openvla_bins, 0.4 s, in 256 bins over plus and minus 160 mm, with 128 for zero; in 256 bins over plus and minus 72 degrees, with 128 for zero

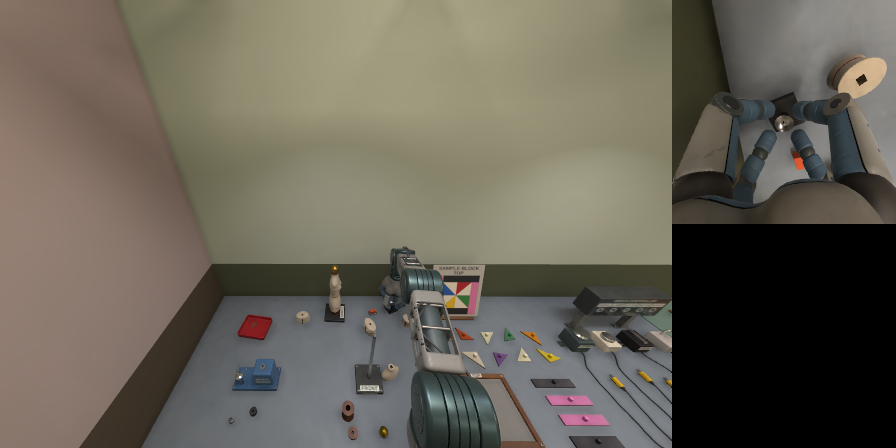R 254 357 1019, 0 86 51, -70 36 -61, 35, tips 0 -28 157, 26 0 157, 0 26 157, -27 0 156. Base. Camera 868, 0 -86 -51

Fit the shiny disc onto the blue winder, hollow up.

128 128 128 128 128 128 43 128 132 128 125 128 128 128 125 128 131 128 129 128 128 128
